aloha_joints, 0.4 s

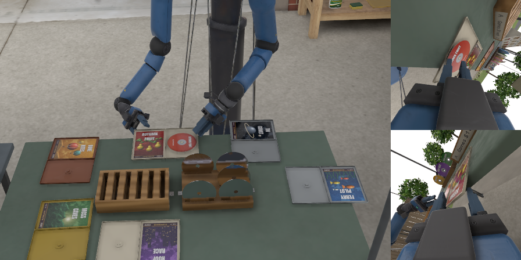R joints 24 -2 55 -84 82 105, 439 -133 4, 55 84 0, 52 -34 -79, 52. L joints -2 -29 115 34 -48 44, 385 110 46, 61 -44 -66, 56 -35 75, 21. Torso joints 703. Base. Camera 1757 843 1303, -68 -37 -63, -46 89 -2
[-0.043, -0.511, 2.009, 0.598, -0.829, 0.771, 0.22, 0.411, -0.032, 0.967, -1.474, 1.436, 1.837, 0.55, 0.703, 0.000, 0.000, 0.000]

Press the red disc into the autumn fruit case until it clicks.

[-0.156, -0.304, 2.005, 0.288, -1.224, 1.107, 0.25, 0.412, -0.031, 0.966, -1.474, 1.437, 1.837, 0.55, 0.703, 0.000, 0.000, 0.000]
